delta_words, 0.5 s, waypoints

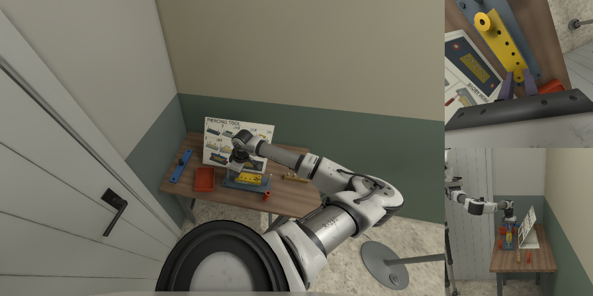R 75 624 388, 0 100 0, -46 0 -89, 20. Base. Head 0 49. Camera 712, 0 75 66, 100 0 0

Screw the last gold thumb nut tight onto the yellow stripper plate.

R right 0 tipaway 0 open 15
